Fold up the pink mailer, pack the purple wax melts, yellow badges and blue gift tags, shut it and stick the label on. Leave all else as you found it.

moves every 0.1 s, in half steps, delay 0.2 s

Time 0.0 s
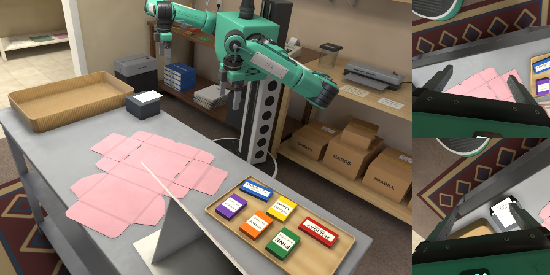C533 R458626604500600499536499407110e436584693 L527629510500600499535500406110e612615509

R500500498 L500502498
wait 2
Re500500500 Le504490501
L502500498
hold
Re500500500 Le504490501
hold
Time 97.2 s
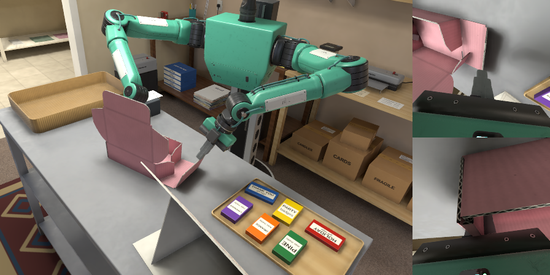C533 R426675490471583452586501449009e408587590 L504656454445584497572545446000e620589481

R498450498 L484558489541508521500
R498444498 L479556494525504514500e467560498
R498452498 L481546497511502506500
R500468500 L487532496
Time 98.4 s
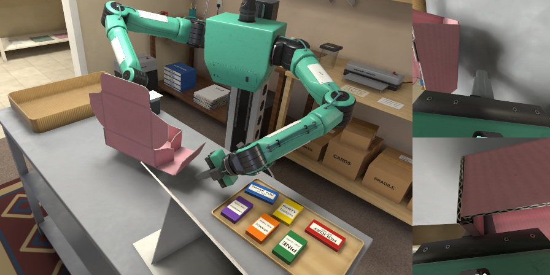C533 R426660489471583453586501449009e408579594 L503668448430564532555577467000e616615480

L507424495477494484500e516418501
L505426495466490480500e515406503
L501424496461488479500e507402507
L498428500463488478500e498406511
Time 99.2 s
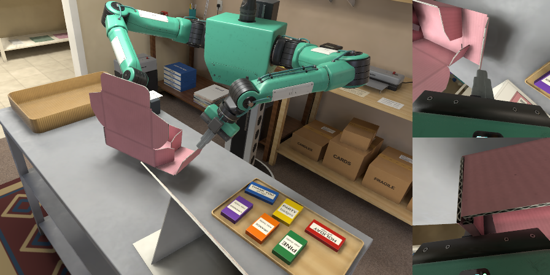C533 R426660489471583453586501449009e408579594 L501639450447585494575543450000e618583482

L441532519463490478500
L451552501468490482500
L463566487482494489500
L470568481493498495500e447524498
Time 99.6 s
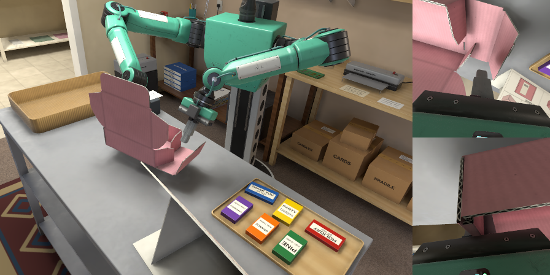C533 R425660490471583453586501449009e408579594 L489642455463587466584516448000e599568485

L465552500491500494500e436512506
L454528527481500487500e422494519
L453512541482500493500e433488521
L459506540486500503500
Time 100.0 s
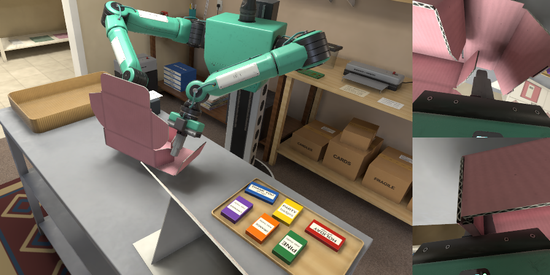C533 R426660489471583453586501449009e408579594 L480654456471585456586503449000e579570487

L463504529489500506500
L459502520489500506500
L449502511489500506500
L443502502491500506500e452508517
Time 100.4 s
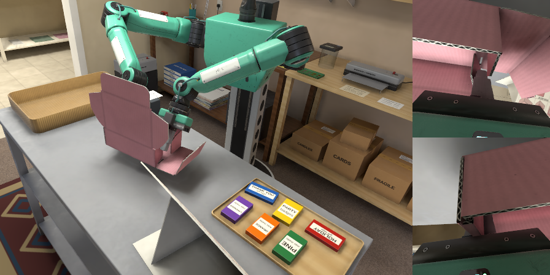C533 R426660489471583452586501449009e408579594 L471654463469579448586500449000e570569490

L448502491
L456502484
L470502481
L485498486
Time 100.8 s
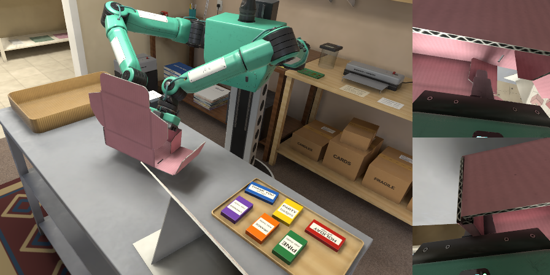C533 R425660490471583453586501449009e408579594 L461654462467576444586500449000e562571493

L509474504
L534448518e537452501
L556436514e559440499
L569444497e572450493
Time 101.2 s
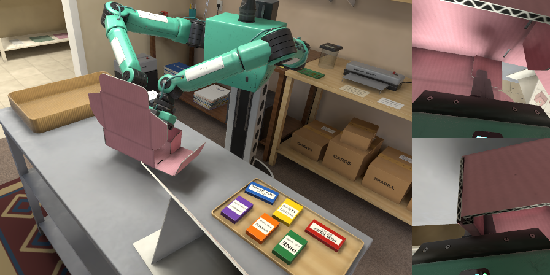C533 R425660489471583453586501449009e408579594 L460650462467576444586500449000e561571493

L575464478e579466487
L579482465504500501500e585482484
L580490459518504507500e607502474
L578492461535510514500e626522468
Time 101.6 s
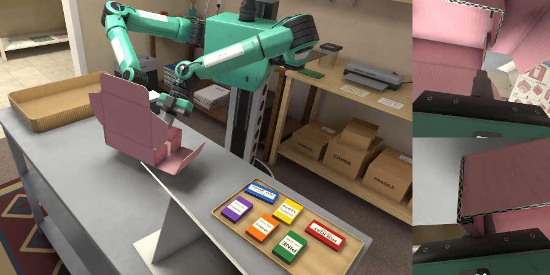C533 R425660489471583453586501449009e408579594 L477639460466576445586501448000e580560491

L580492461544514518500e637544468
L578494461546514520500e629562474
L574504462549514521500e616580478
L565520468549514521500e592592483
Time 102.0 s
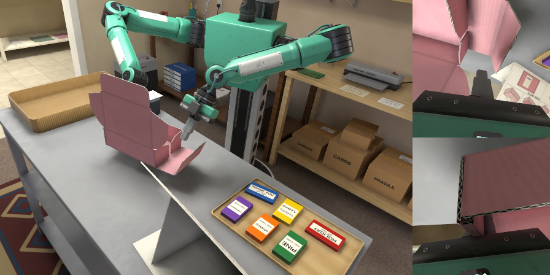C533 R426660489471583452586501449009e408579594 L494637452452583472579527446000e608569485

L545552477549514521500e560602485
L521576490549516521500
L500588500549516521500
L489588504546514520500
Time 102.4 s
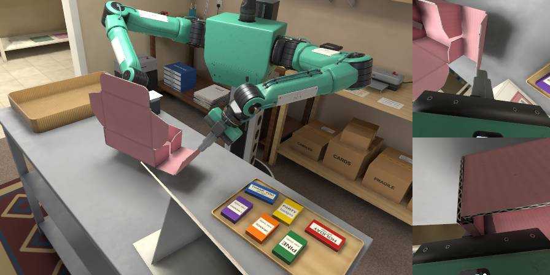C533 R426660489471583452586501449009e408579594 L505646447438578507567558453000e621590481

L485590509535510516500e470588493
L487586506522506510500
L491570506
L493552503502502502500
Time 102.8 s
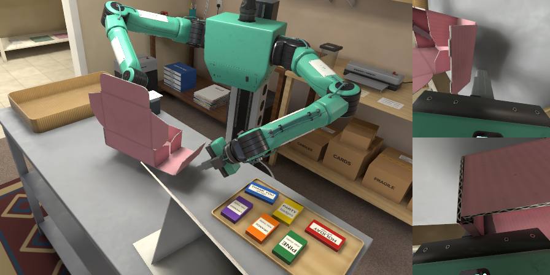C533 R426660489471583453586501449009e408579594 L503664448431565532556576467000e616610479

L494526501
hold
hold
hold
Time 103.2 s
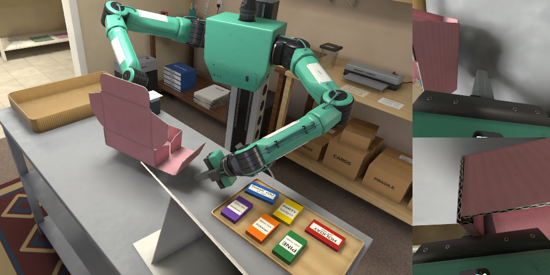C533 R426660489471583453586501449009e408579594 L502671449431564533555577467000e614615480

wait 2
L483506505
L464508515
L455504521e473494497
L457498522
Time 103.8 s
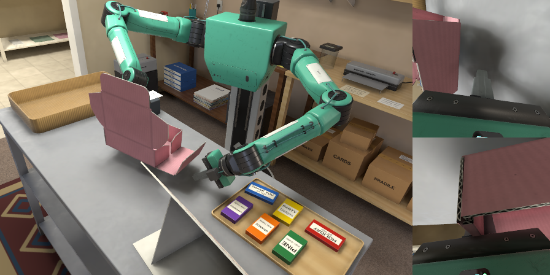C533 R426660489471583453586501449009e408579594 L500672449430564533555577467000e614615480

L467492518
R500502498 L474488515
R500508498 L485486507
R500516498 L492488501
